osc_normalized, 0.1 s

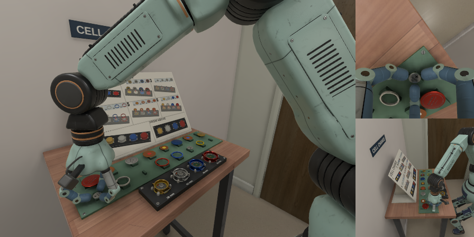R 378 307 873, 0 1 -100, 94 33 1, 25, tips 0 -20 132, 18 10 133, -18 10 133. Base. Camera 27 396 1179, 67 -67 -31, -70 -71 3

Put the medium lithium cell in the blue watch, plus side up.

[0.000, 0.000, 0.000, 0.000, 0.000, 0.000, 0.75, 0.000, 0.032, 0.006, -0.025, -0.013, 0.000, 0.032, -0.020, 0.000, 0.000, 0.000, 0.000]
